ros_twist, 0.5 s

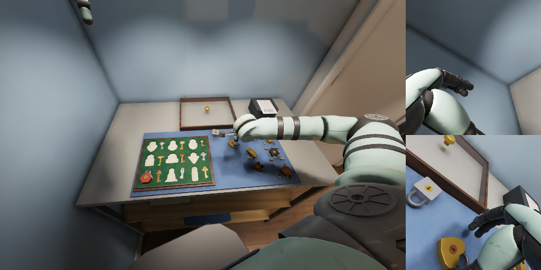R 437 -341 52, 0 0 -100, 82 -57 0, 58, tips 13 4 105, 20 75 106, 5 74 105. L 479 27 515, 13 15 -98, -98 -10 -15, 81, tips 13 10 103, 18 -89 104, 3 -90 105. Base. Head -22 45. Camera 109 -33 564, 60 -27 -75, -38 -93 3

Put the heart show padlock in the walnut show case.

right_twist: {linear: {x: 0.004, y: 0.001, z: -0.049}, angular: {x: 0.00, y: 0.00, z: 0.03}}
right_gripper: {position: 0.043}
right_thumb: {thumb_x: 0.000, thumb_y: 0.012, thumb_z: 0.000}
right_index: {index_x: 0.000, index_y: -0.012, index_z: 0.000}
right_middle: {middle_x: 0.000, middle_y: -0.016, middle_z: 0.000}
left_twist: {linear: {x: 0.000, y: 0.000, z: 0.000}, angular: {x: 0.00, y: 0.00, z: 0.00}}
left_gripper: {position: 0.081}
left_thumb: {thumb_x: 0.000, thumb_y: 0.000, thumb_z: 0.000}
left_index: {index_x: 0.000, index_y: 0.000, index_z: 0.000}
left_middle: {middle_x: 0.000, middle_y: 0.000, middle_z: 0.000}
cmd_vel: {linear: {x: 0.000, y: 0.000}, angular: {z: 0.000}}
head: {pan: 0.00, tilt: 0.00}
